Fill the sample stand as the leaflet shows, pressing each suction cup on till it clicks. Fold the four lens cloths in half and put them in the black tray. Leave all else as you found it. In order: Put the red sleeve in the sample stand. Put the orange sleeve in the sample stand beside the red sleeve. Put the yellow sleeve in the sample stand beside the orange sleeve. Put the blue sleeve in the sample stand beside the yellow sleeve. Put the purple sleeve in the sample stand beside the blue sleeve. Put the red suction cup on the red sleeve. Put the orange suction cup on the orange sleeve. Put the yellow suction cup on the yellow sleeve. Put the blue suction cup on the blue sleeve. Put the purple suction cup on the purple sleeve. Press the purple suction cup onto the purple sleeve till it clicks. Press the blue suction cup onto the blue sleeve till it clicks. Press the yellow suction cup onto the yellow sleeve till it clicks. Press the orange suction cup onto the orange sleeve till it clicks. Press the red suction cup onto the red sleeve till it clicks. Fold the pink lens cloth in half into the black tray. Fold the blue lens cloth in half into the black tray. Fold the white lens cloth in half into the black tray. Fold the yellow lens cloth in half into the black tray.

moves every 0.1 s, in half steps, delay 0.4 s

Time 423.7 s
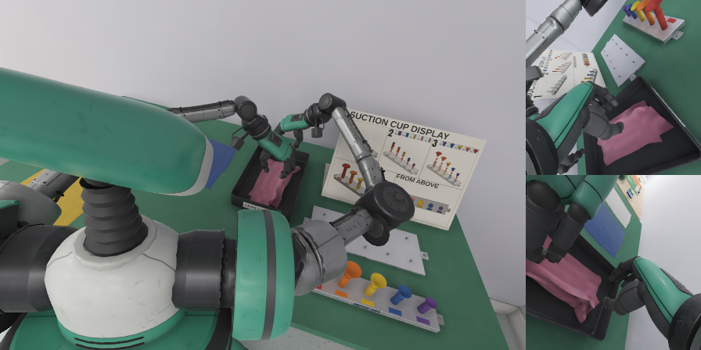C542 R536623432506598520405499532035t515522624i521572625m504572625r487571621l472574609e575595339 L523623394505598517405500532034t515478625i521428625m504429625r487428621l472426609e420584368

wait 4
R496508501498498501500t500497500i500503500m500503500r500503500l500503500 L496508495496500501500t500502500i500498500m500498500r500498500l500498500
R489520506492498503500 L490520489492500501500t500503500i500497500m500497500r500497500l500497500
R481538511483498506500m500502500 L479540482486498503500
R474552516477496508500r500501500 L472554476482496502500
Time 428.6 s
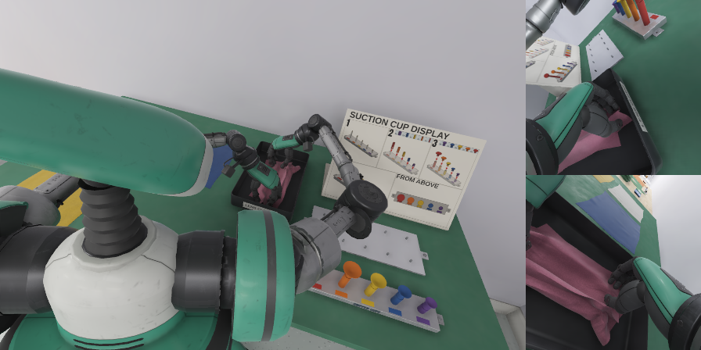C542 R532647434498600501404497529018t515528624i521563625m504560625r487560622l472561609e568603348 L518648385503600499404503529018t515470624i521437625m504438625r487436621l472436609e415598369

R508510499t500504500i500495500m500494499r500495500l500495500 L506508500499500498500t500495500i500505500m500504500r500505500l500505500
R508510499499500503500t500504500i500495500m500495499r500495500l500496500 L506508500t501494500i500505500m500505500r500505500l501505500
R508512499t500505500i500494500m500498499 Lt501493499i500505499m500505500r500505500l501505500
Rt500505500i500494499 L504510501498502501500t501497499i500506499m500505500r500505500l500504500
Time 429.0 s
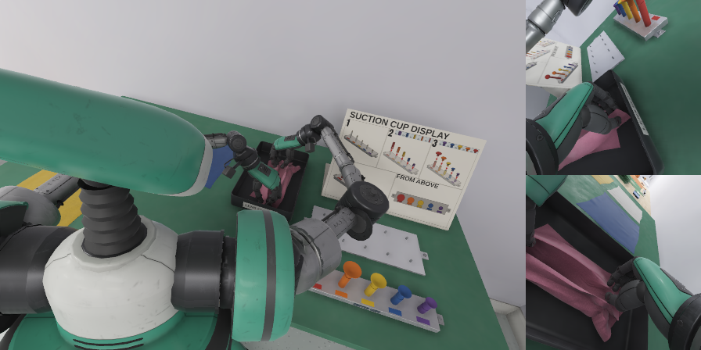C542 R533647434496600502404496529009t515533624i521558625m504554626r487554622l472555609e569603347 L519648385505600499404505529006t515465625i521443625m504443625r487442621l472442609e415598369

Rt500506500i499493498 L503510501t501495499i500504499r500505500
R503512501t501505498i499495498m500496498 L501508502t501487496i500505498m500502498
Rt501512496i499491497m500493498 Lt502480494i499508497m501503498
R503510501t502518493i499488496m501492497 Lt503475491i499511495m501505497
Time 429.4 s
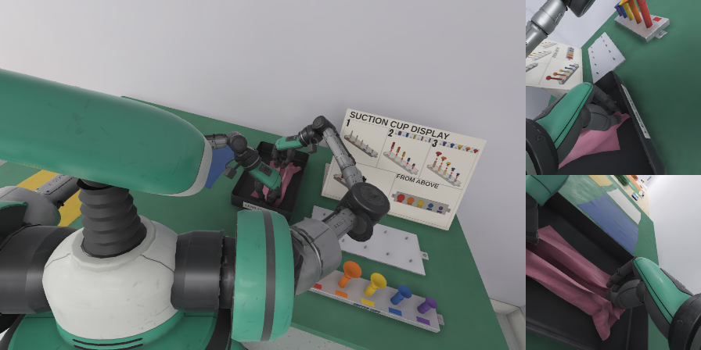C542 R534647434495600503405494529002t515536624i522554626m504552626r487548622l472550609e569603347 L520647385506600499405506529000t514463626i521448626m504448626r487449622l473448609e415599369

Rt502519493i498487495 Li499511496
Ri498488495m501493497
hold
hold
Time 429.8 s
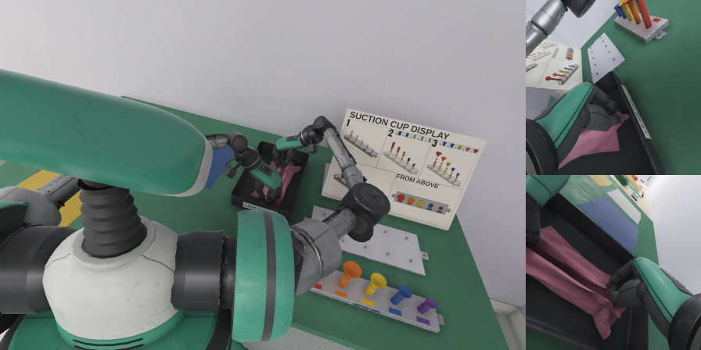C542 R534647433495600502405494529000t515537625i522553626m503552626r487547622l472549609e569603347 L520647385506600498405506530000t515463626i521448626m504448625r487453622l472451609e416599369

R503506501 L502504499501500502500
R503500501499500498500 L502498499501500504500
R503490501498500494500 L502488499500500506500
R500476500495500493500 L500474500501498508500
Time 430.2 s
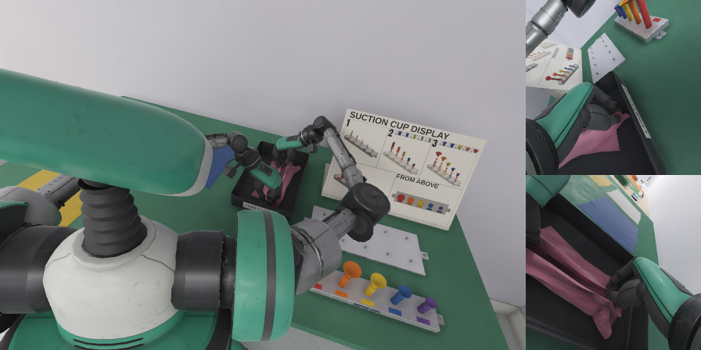C542 R534647434494600502405494529000t514537625i521552626m504551626r487547622l472549609e569603347 L520647385506600498405506530000t515462625i522448626m504448626r487453622l472451609e416599369

R496462501495500493500 L498460501502498506500i498512495
R494452502 L494452502502500506500
R493448505 L493446505
R493444505499500498500 L493444505t502478492
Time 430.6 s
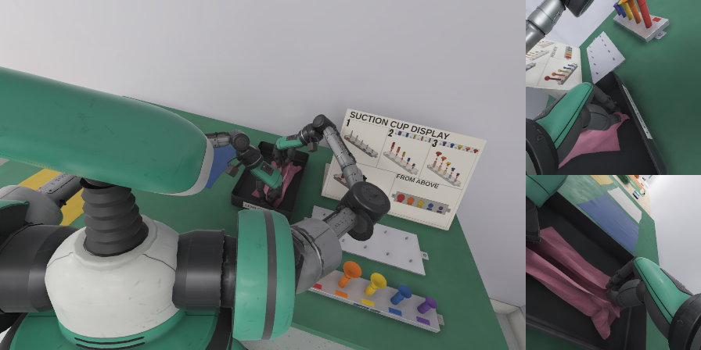C542 R535646434497600501404497529000t515537625i521551626m504550626r487547622l472549609e569603347 L520646385503600499405503530000t515462625i522448626m504448626r487453622l472451609e417598369

R493444505 L494444506e497468499
R495446504 L492446507e499460498
R497460503 L493458505e497466497
R497472503 L496472501e497476497
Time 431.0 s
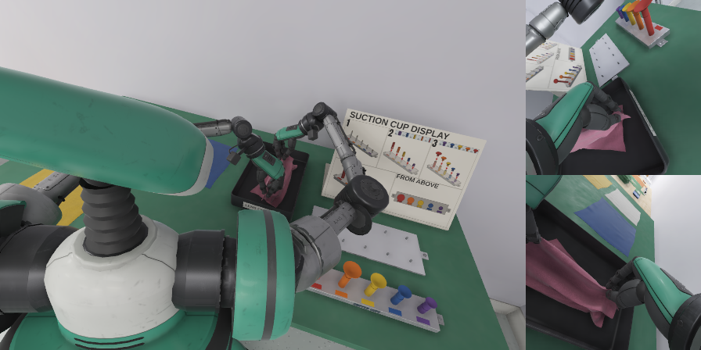C542 R534636434499600500404499529000t515537625i521551626m504550626r487547622l472549609e568600349 L519636386500600500404500529000t515461625i522447626m504448626r487453622l472451609e418592369

R498490501 L498488501e499488498
hold
R500500500
hold
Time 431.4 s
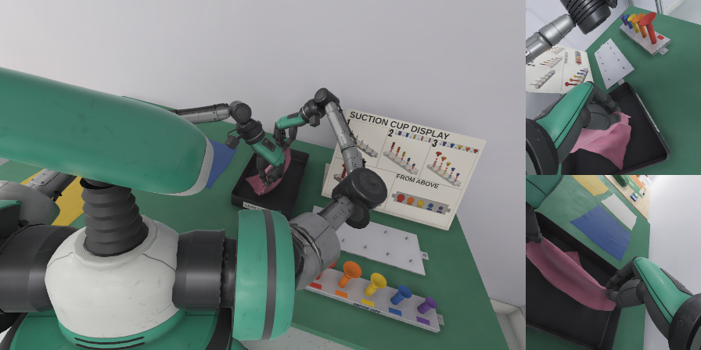C542 R533626435500600499404500529000t515537625i521551626m504550626r487547622l472549609e566596351 L517626387500600500404500529000t515461625i522447626m504448626r487453622l472451609e417585369

hold
hold
hold
hold
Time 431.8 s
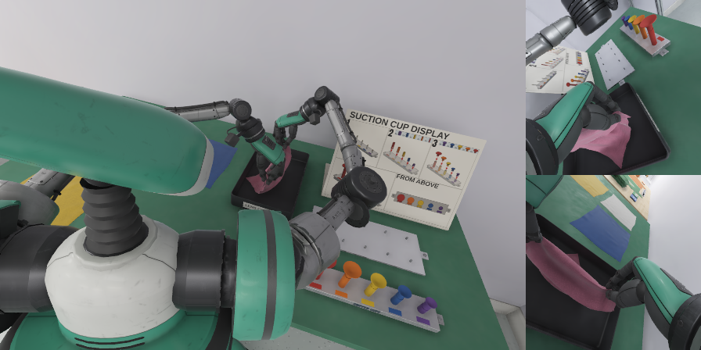C542 R533625435500600499404500529000t515537625i521551626m504550626r487547622l472549609e565596352 L517625387499600500404500529000t515461625i522447626m504448626r487453622l472451609e417584368

hold
hold
hold
hold
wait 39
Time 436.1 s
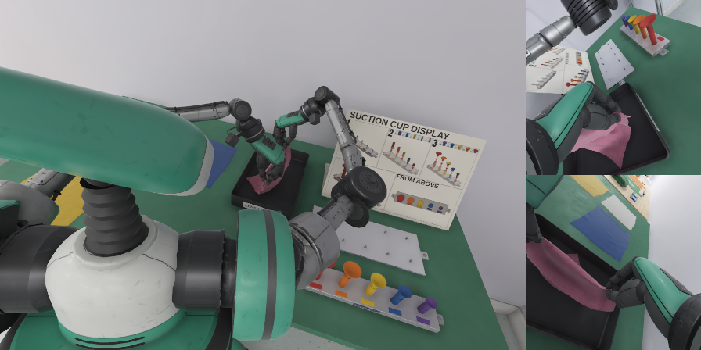C542 R533625435500600499404500529000t515537625i521551626m504550626r487547622l472549609e565596352 L517625387499600500404500529000t515461625i522447626m504448626r487453622l472451609e417584368

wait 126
R504496499501500496500 L504494499
R509492497499500490500 L508492499
R516486492496502482500 L515492499501500497500
R522486490493502475500 L518498498
R523496492492500471500 L515510499
R521514493493500475500 L506522500
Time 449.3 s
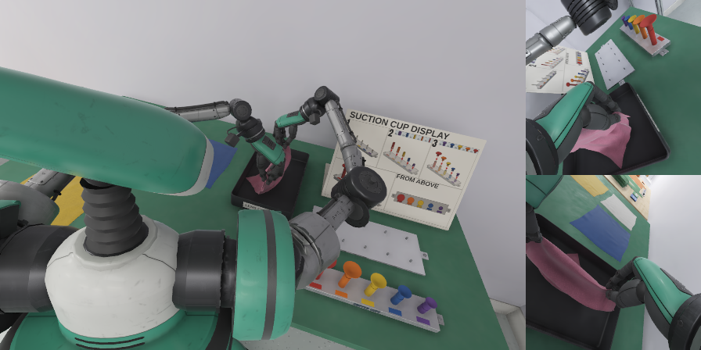C542 R533625435501600499404501529000t515537625i521551626m504550626r487547622l472549609e565596352 L517625387499600500404500529000t514461625i522448626m504448626r487453622l472451609e417584368

R511530496 L499532503
R499538498500500500500 L493536505
R491544499503498508500e510514492 L489536504
R489544500503500509500 L489534504
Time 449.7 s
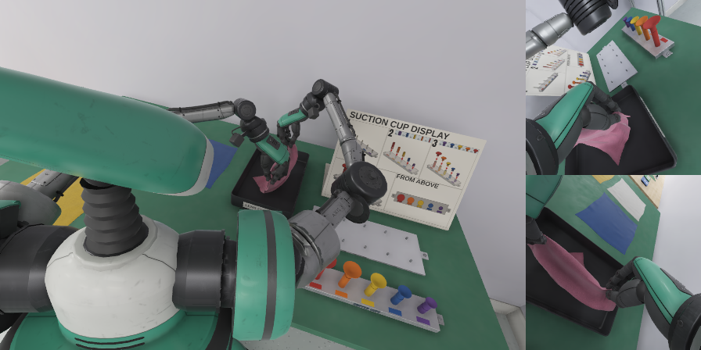C542 R538623434517599495406517529000t515537625i521551626m504550626r487547622l472549609e564592353 L521625387500600500404500529000t514461625i522448626m504448626r487453622l472451609e420584368

R488540502504500511500 L487530505
R486536503503500514500 L486526503e489508504
R486532503504500518500 L486524503e486504503
R485530501506500517500 L487522505
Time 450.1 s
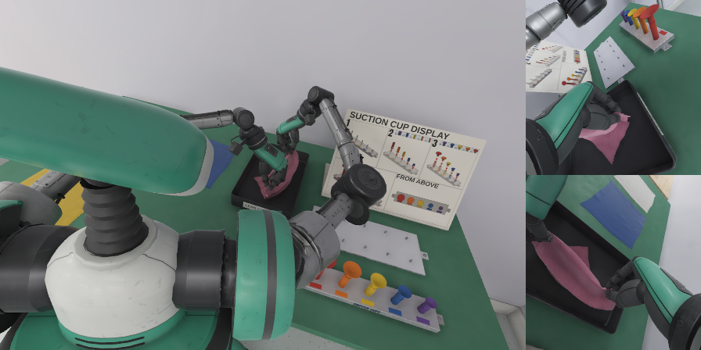C542 R538631433520598494407521529000t515537625i521551626m504550626r487547622l472549609e565595352 L520632388500600500404500529000t514461625i522448626m504448626r487453622l472451609e419588368

R485528501506500517500 L487522505
R486526503506500517500 L486520503
R490520501505500513500 L488516502
R494512500503500508500 L492510503
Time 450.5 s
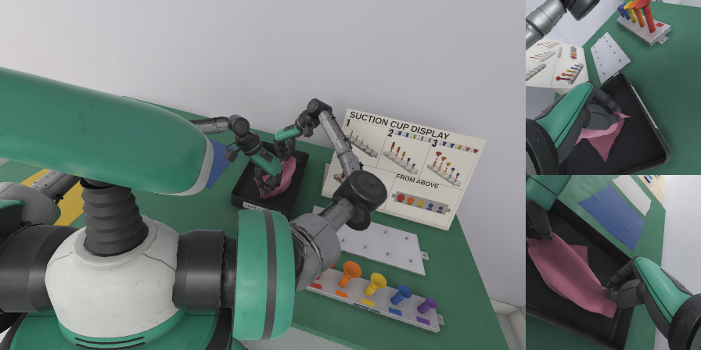C542 R535639434511599497405511529000t515537625i521551626m504550626r487547622l472549609e567598350 L517638388501600500404501529000t514461625i522448626m504448626r487453622l472451609e416590369

R497504499501500504500
hold
R500500500
hold
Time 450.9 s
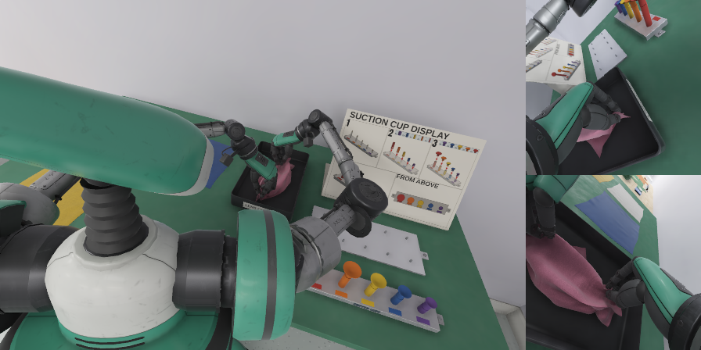C542 R532644435500600501405499530000t515537625i521551626m504550626r487547622l472549609e568602348 L514642389501600500404501529000t514461625i522448626m504448626r487453622l472451609e414592370

hold
hold
hold
R497496499
R496490499
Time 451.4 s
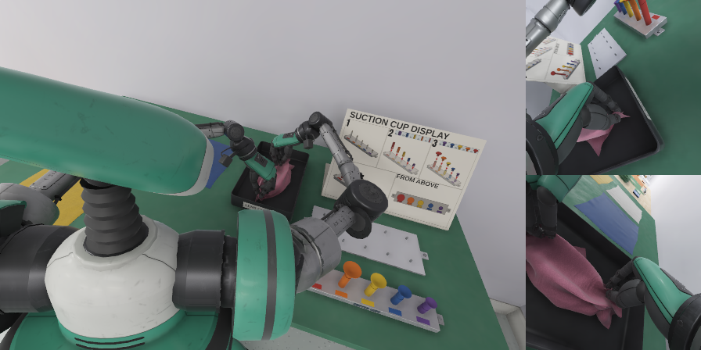C542 R532645435498600501405498530000t515537625i521551626m504550626r487547622l472549609e568603348 L514643389501600500404501529000t514461625i522448626m504448626r487453622l472451609e413593370

R492482503
R491476503
R490474501498500501500
R490476501
R496488501
R504502499
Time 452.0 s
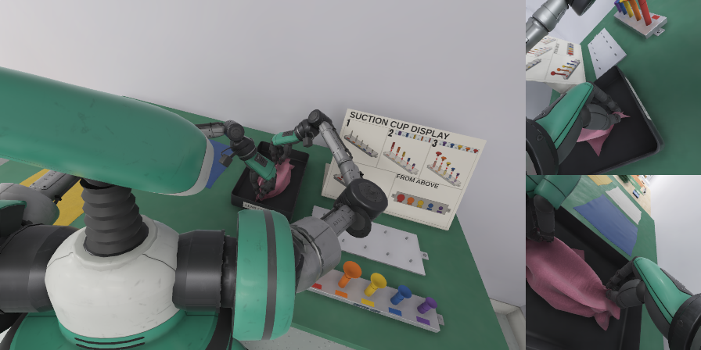C542 R531643435498600501405498530000t515537625i521551626m504550626r487547622l472549609e568602349 L514643389501600500404501529000t514461625i522448626m504448626r487453622l472451609e413593370

R509512497
R511516496
R513516495
R513516495
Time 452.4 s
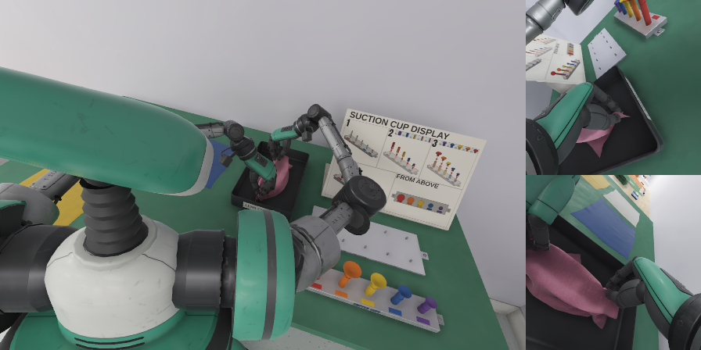C542 R530639435498600500405498530000t515537625i521551626m504550626r487547622l472549609e567601350 L514643389501600500404501529000t514461625i522448626m504448626r487453622l472451609e413593370

R513516495
R513516495
R509510497
R506506498
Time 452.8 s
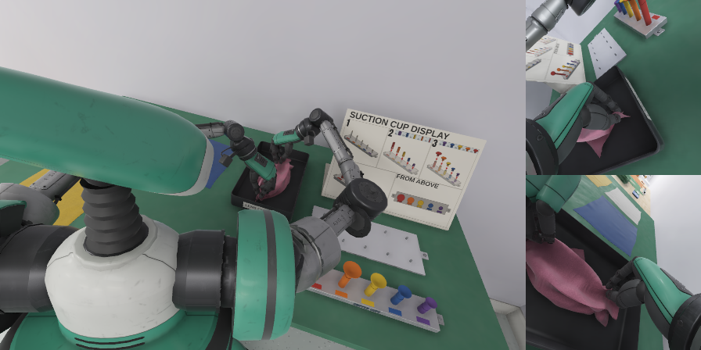C542 R532643434498600500405498530000t515537625i521551626m504550626r487547622l472549609e568602349 L514643389501600500404501529000t514461625i522448626m504448626r487453622l472451609e413593370

hold
R502502499
hold
hold
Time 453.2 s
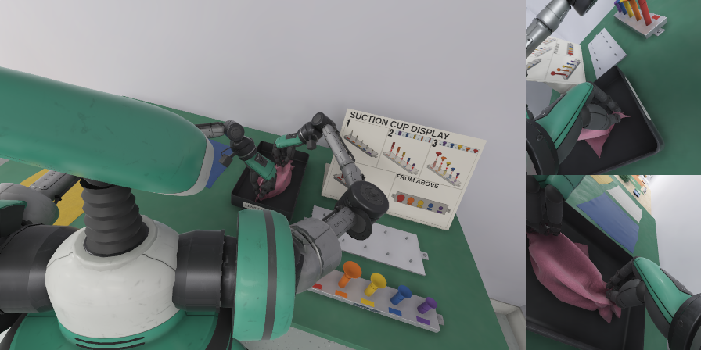C542 R534645434498600500405498530000t515537625i521551626m504550626r487547622l472549609e569603348 L514643389501600500404501529000t514461625i522448626m504448626r487453622l472451609e413593370

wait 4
R500502500
R500504500
R500506500
R500506500
hold
hold
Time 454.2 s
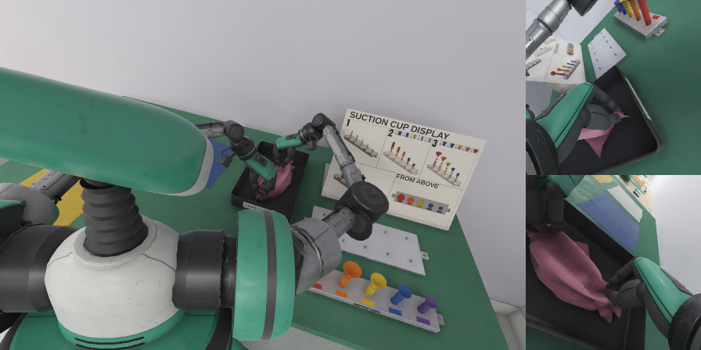C542 R535646434498600500405498530000t515537625i521551626m504550626r487547622l472549609e569603347 L514643389501600500404501529000t514461625i522448626m504448626r487453622l472451609e413593370

R500506500
R500502500t502517494i499491497m500496498r500501500l500501500
R499498498t501509497i499498499m500502499r500506500l500506500
R500496500t501499499i500506499m500508499r500508500l499512501
R500496500t501496500i500511501m500510500r500510500l500511500
R500496500t501495500i500513500m500509500r500509500l501506500
Ri500506499m500504500l501503499
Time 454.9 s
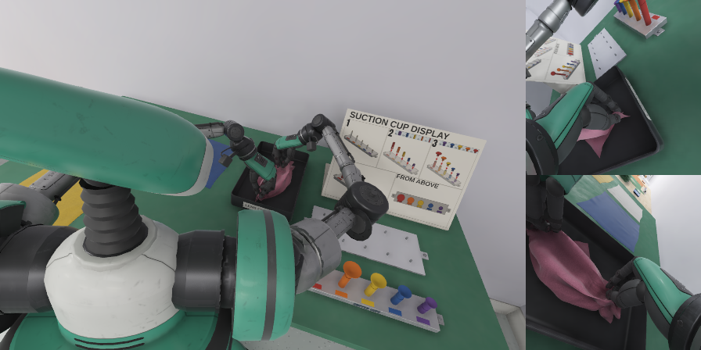C542 R535647434498600501405498530000t515537625i521551626m504550626r487547622l472549609e569604347 L514643389501600500404501529000t514461625i522448626m504448626r487453622l472451609e413593370

Ri500500499m500501500
hold
Ri500498500
R499502498t500503500r500495500l500496500
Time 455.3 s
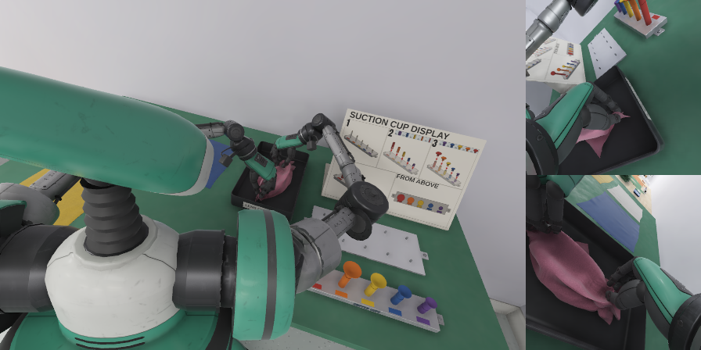C542 R535646434498600500405498530011t515534624i521561626m504560625r487558621l472561609e569603347 L514643389501600500404501529000t514461625i522448626m504448626r487453622l472451609e413593370

R499504498t500508498i500497499m500499499
R500506500t501510497i500497498m500498499
R496506501t500506498i500498499l500498500
R492506503t500502500m500499500
R490506501t500501500
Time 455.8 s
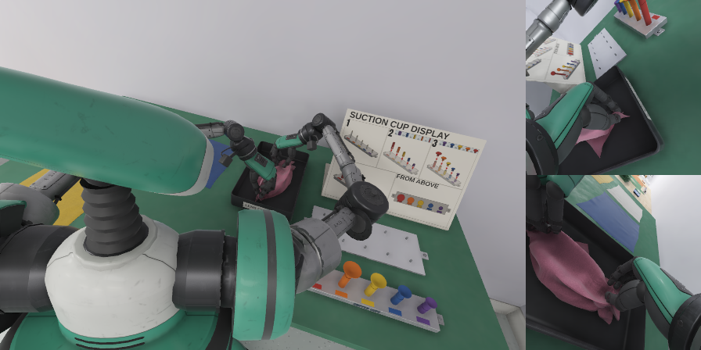C542 R535646434498600500405498530012t515534624i521560625m504561625r487560622l472562609e569603347 L514643389501600500404501529000t514461625i522448626m504448626r487453622l472451609e413593370

R490506501
R488506502t500499500r500499500
R489506504t500498501i500501501m500501501
R489506504t500497501
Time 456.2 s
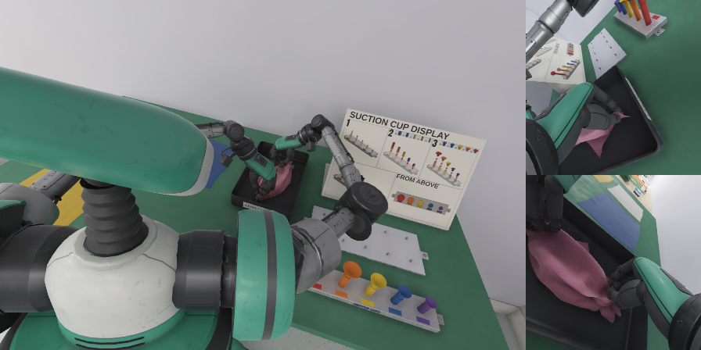C542 R534647434498600501405498530002t516541622i521558624m504559624r487556622l472558609e568604348 L514643389501600500404501529000t514461625i522448626m504448626r487453622l472451609e413593370

R489506504t500497501
R488506502l500499500
R488506502
R488506502t500498501i500501500
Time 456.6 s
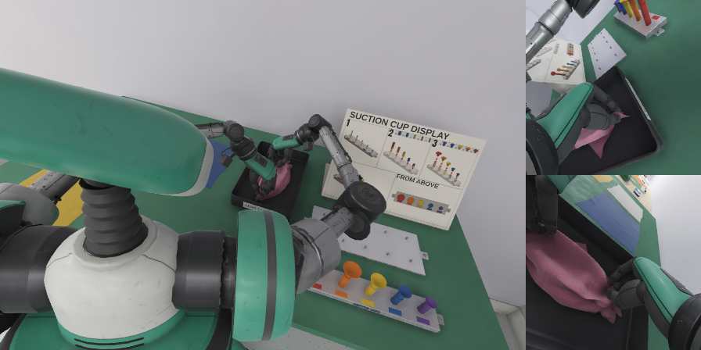C542 R532647435498600501405498530003t516540622i521558624m504558624r487555622l472558609e568604348 L514643389501600500404501529000t514461625i522448626m504448626r487453622l472451609e413593370

R489506504
R489506504
R489506504
R489506504
